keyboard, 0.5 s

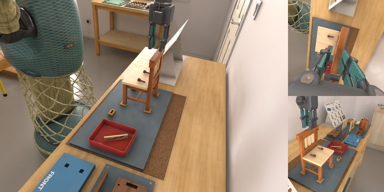R 77 300 727, -1 100 -1, 92 1 -38, 31. Camera 612, 5 61 79, 100 -8 0

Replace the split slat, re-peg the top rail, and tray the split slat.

> a39 f2 w15 e17 x5
